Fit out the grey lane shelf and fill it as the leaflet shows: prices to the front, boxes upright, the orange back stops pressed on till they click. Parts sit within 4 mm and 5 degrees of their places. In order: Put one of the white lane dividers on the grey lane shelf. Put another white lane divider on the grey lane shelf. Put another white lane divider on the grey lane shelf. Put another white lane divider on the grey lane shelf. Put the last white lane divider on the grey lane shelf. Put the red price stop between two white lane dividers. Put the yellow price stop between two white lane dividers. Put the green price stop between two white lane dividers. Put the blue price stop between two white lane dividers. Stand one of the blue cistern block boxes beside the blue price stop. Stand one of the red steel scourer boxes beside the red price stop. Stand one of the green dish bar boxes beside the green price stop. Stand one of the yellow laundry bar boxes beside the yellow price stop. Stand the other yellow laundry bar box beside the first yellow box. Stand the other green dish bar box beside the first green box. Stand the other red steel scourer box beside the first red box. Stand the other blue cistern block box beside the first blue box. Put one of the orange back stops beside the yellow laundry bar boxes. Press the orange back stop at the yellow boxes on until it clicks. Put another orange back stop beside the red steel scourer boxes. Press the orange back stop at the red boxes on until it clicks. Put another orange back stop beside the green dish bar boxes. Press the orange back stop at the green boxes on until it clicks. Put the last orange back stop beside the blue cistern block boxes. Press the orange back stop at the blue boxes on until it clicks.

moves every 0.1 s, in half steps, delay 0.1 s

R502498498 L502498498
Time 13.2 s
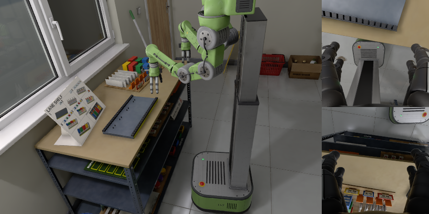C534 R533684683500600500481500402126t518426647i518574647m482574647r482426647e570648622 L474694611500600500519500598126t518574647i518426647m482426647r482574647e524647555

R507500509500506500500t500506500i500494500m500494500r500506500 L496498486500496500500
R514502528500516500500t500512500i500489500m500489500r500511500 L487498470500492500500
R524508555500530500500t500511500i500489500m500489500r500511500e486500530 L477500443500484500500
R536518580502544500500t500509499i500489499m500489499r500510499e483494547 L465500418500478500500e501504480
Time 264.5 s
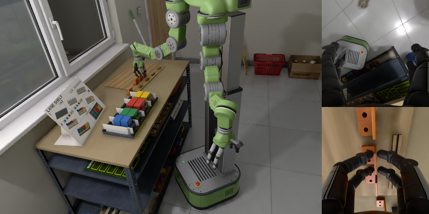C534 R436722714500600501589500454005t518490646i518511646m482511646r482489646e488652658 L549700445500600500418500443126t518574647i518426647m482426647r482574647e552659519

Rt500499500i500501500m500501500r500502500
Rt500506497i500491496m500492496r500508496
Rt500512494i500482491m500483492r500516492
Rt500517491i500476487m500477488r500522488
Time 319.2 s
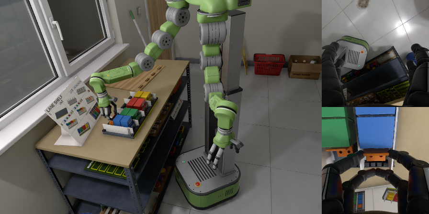C534 R400709557510599496467500406039t518474646i518529646m482505640r482495639e462641596 L549700445500600500418500443126t518574647i518426647m482426647r482574647e552659519

R500508502
R502510502
R502510502
R501510504
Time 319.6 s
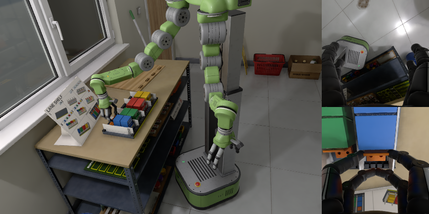C534 R400712557510599496467500406039t518474646i518529646m482505640r482495639e461641596 L549700445500600500418500443126t518574647i518426647m482426647r482574647e552659519

R501508504
R503508504
R502508502
R502508502
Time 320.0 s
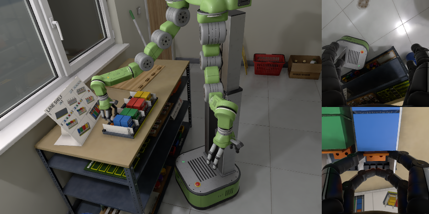C534 R400714557510599496467500406039t518474646i518529646m482505640r482495639e461640596 L549700445500600500418500443126t518574647i518426647m482426647r482574647e552659519

R502506502
R503506504
R500506502
R500508502
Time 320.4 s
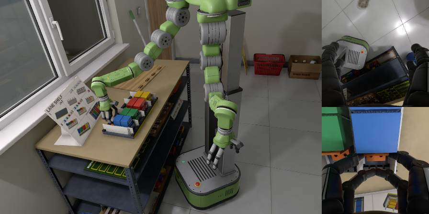C534 R400716557510599496467500406039t518474646i518529646m482505640r482495639e461640595 L549700445500600500418500443126t518574647i518426647m482426647r482574647e552659519

R502508502
R503508504
R503504504
hold
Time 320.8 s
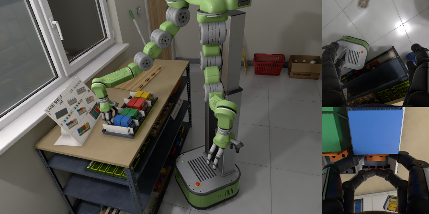C534 R400718556510599496467500406039t518474646i518529646m482505640r482495639e460639595 L549700445500600500418500443126t518574647i518426647m482426647r482574647e552659519

hold
Rt500528489i499459482m500484491r500516491
Rt500512497i500481496m500493497r500507497
R503502504t500499500i500500501m500500501r500500501
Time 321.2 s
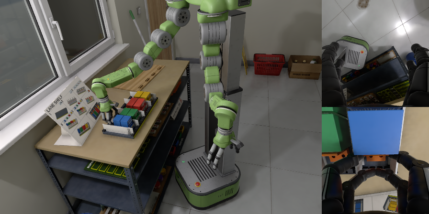C534 R400718556510599496467500406039t518474646i518529646m482505640r482495639e460639595 L549700445500600500418500443126t518574647i518426647m482426647r482574647e552659519

Rt500499500i500501500m500501500r500499500
Rt500499500i500501500m500501500r500499500
Rt500498499i500501499m500502499r500498499
Rt500496499i500504499m500505500r500495500
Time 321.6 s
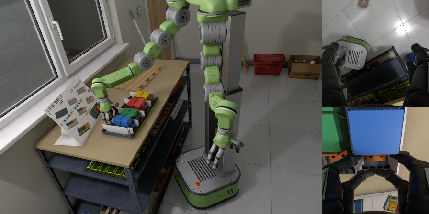C534 R400718557510599496467499406044t518472646i518532647m482507641r482493641e460639595 L549700445500600500418500443126t518574647i518426647m482426647r482574647e552660519

Rt500494500i500505500m500517504r500483504
Rt500493501i500506500m500519505r500481505
Rt500493501i500504500m500517505r500483505
Rt500492501i500504500m500510503r500490503
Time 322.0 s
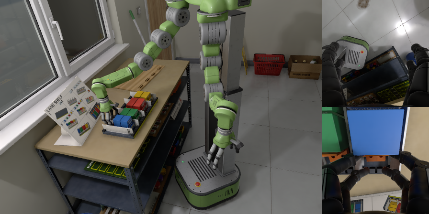C534 R400718556510599496467500406049t518469646i518534646m482523644r482477644e460639595 L549700445500600500418500443126t518574647i518426647m482426647r482574647e552659519

R503498506i500505500m500506501r500492502
R503496506t501493502r500491502
R501496506503502504500t501493501m500502500r500491501
R497496509503502508500t500496501i500502501r500492501
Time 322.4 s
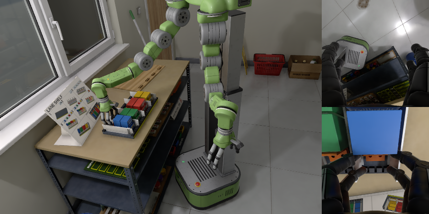C534 R399718556509600496467499406053t519467647i518535646m482531646r482472646e460639595 L549701445500600500418500443126t518574647i518426647m482426647r482574647e552659519

R495498509503502510500t500501500i500499500m500499500r500498500
R495500509503500510500t499506499i500491499m500491499r500510498
R493500507505500509500t500516496i500477495m500478494r500524493
R493498505503502510500t500526491i500463487m500464485r500537485
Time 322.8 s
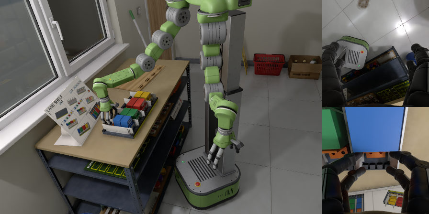C534 R398717557503600499466500406045t518470646i518531646m482527646r482475645e463642595 L549700445500600500418500443126t518574647i518426647m482426647r482574647e552659519

R492496503504502512500t500530488i500461482m500462480r500539480
R494496503504500512500t500523490i500471485m500471485r500528485
R496496503t500489507i500515510m500510508r500489508
R501498504t500491507i500512510m500509507r500489508
